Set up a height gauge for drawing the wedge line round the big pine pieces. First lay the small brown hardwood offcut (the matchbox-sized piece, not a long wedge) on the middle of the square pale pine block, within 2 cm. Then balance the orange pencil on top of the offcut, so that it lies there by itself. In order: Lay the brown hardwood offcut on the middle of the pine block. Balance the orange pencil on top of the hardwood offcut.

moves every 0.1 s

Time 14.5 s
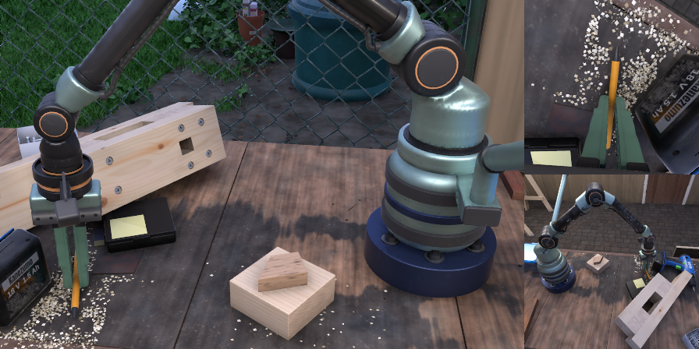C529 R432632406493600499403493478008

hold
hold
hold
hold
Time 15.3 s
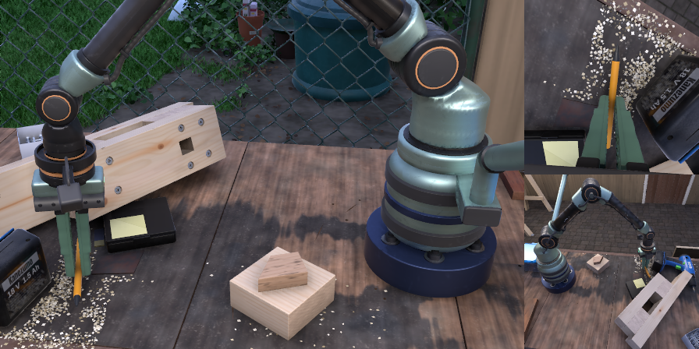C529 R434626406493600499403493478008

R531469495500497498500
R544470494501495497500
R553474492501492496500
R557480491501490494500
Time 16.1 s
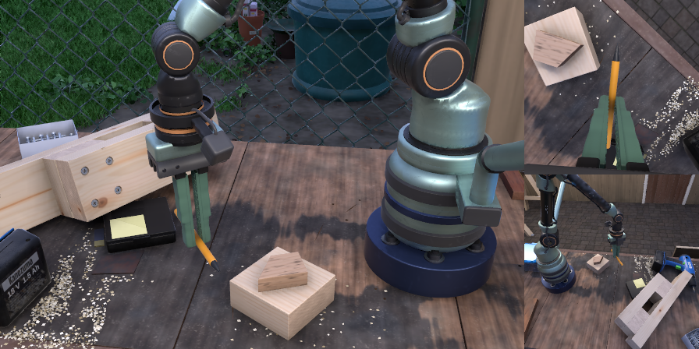C529 R477610398503600501411503454008

R556500492501492496500
R549503494501493497500
R540506496
R531508497501498499500
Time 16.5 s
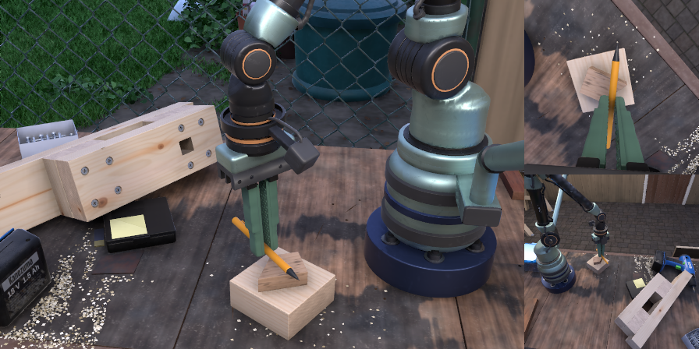C529 R497611395506600503415506448008

R519509498
R510509500
hold
R501502500
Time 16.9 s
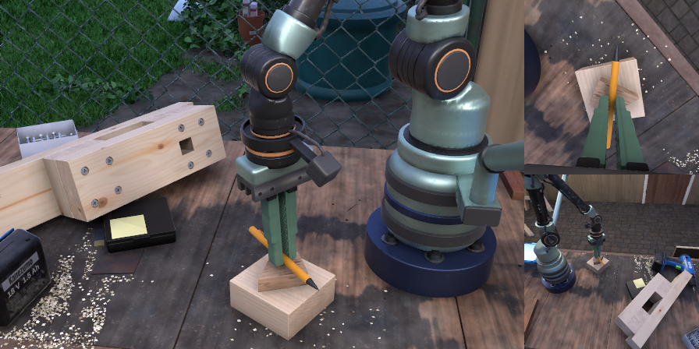C529 R500614395506600503415507447008

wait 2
R500501500
R501503501500501500500
R501504501
R500505501
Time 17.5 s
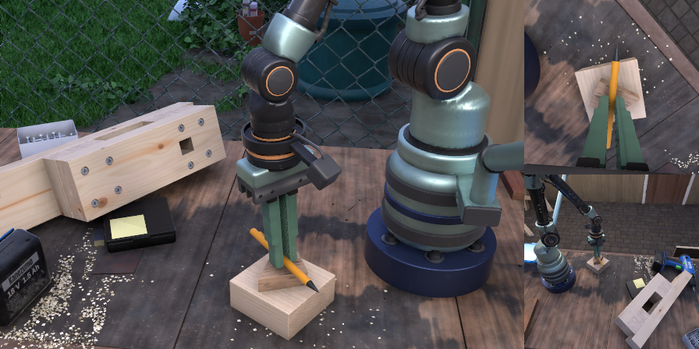C529 R501615395506600503415507448008

R500505501
hold
R500503500
hold
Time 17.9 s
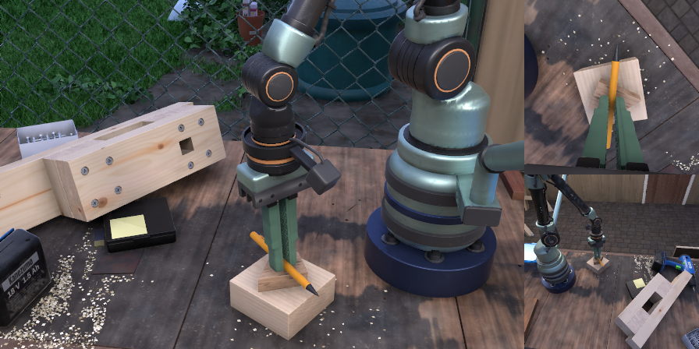C529 R501617395506600503415507448008

R500500500
hold
hold
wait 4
R500499500500500500512
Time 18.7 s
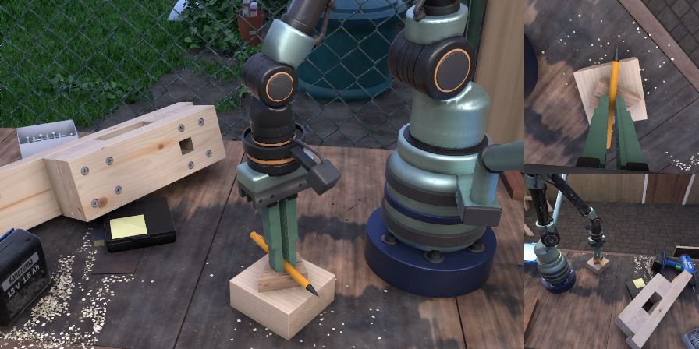C529 R501617395506600503415507448008

hold
hold
hold
R500499500
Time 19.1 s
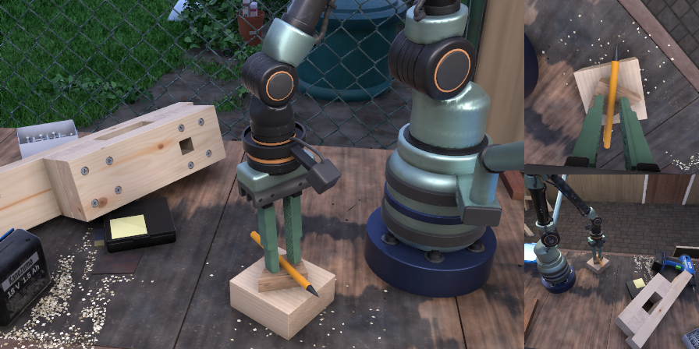C529 R501617395506600503415507448020

R500494500
R500486500500500500515
R498475499499500502500
R497466498498500504540
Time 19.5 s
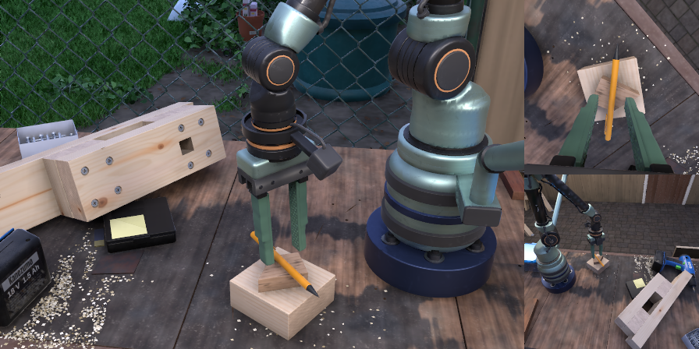C529 R501612395506600503415507448035

R496462498497500507540
R495463497496500508515
R495470497496500508500
R496478498497500506500
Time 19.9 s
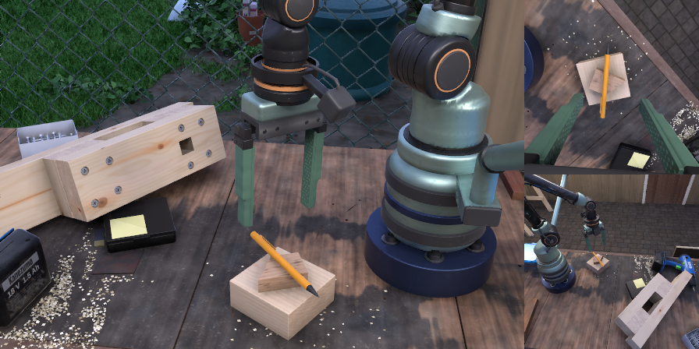C529 R499596394494600497415494448077

R498489499
hold
R500500500500500500500
hold
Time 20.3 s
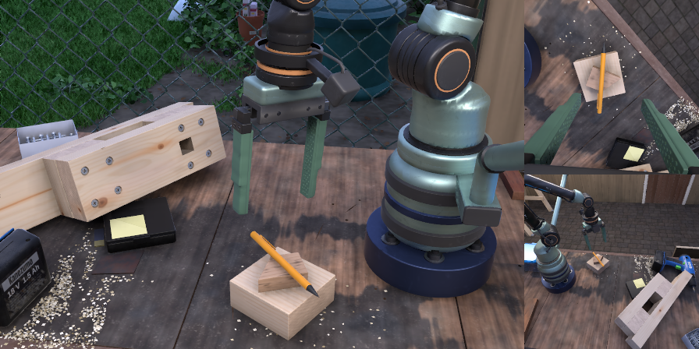C529 R498593394492600496415491448080

hold
hold
hold
hold
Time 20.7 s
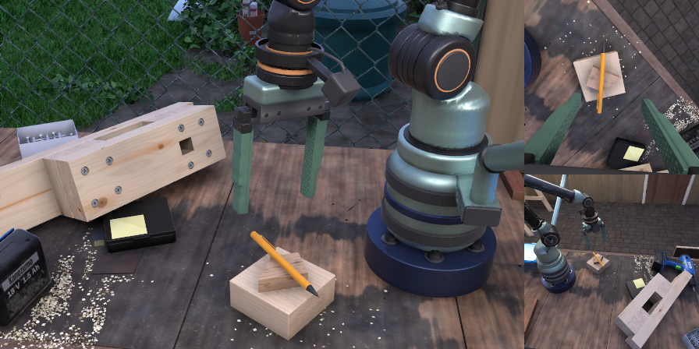C529 R498593394491600496415491448080

hold
hold
hold
hold
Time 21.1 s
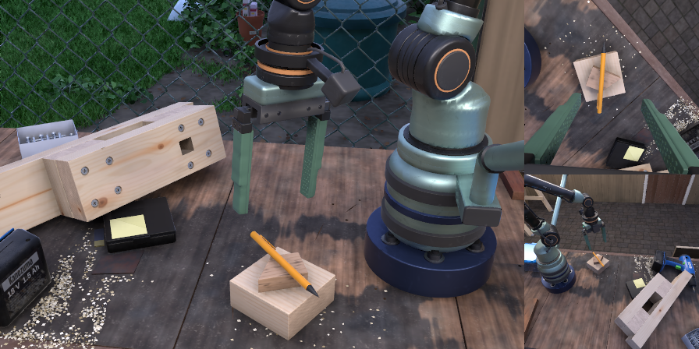C529 R498593394492600496415491448080

done
